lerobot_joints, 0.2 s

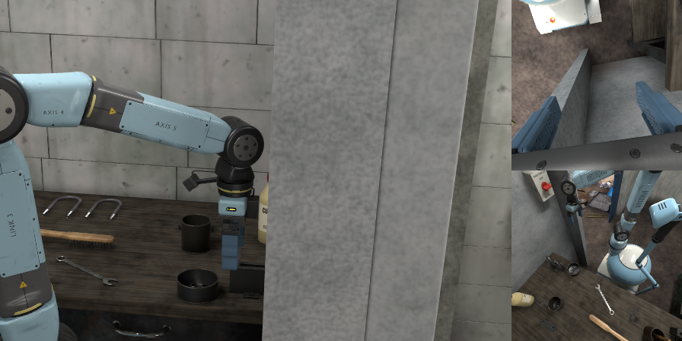R joints -30 -12 3 122 1 70 33, 467 203 260, 0 0 -100, 0 100 0, 94. Camera 617 -1080 887, -8 94 -34, 99 10 3
{"j1.pos": -29.6, "j2.pos": -12.1, "j3.pos": 3.2, "j4.pos": 122.2, "j5.pos": 0.7, "j6.pos": 69.9, "j7.pos": 32.6, "grip.pos": 100}

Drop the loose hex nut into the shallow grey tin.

{"j1.pos": -29.6, "j2.pos": -12.0, "j3.pos": 3.2, "j4.pos": 122.1, "j5.pos": 0.7, "j6.pos": 69.9, "j7.pos": 32.5, "grip.pos": 100}
